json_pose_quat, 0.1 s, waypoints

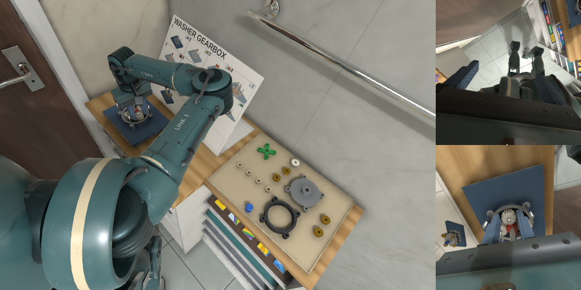R 498 -128 61, 0 0 -100, -66 75 0, 32. L 241 243 453, 0 0 -100, 0 -100 0, 110. Base. Camera -56 -344 679, 57 -7 -82, -2 -100 8
{"right": {"position": [0.498, -0.128, 0.061], "rotation": [0.002, 0.355, -0.935, 0.001], "gripper": 0.032}, "left": {"position": [0.241, 0.243, 0.453], "rotation": [0.000, 1.000, 0.000, 0.000], "gripper": 0.110}, "base": [0.000, 0.000, 0.000]}

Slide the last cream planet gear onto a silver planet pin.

{"right": {"position": [0.497, -0.129, 0.092], "rotation": [0.000, 0.359, -0.933, -0.002], "gripper": 0.037}}
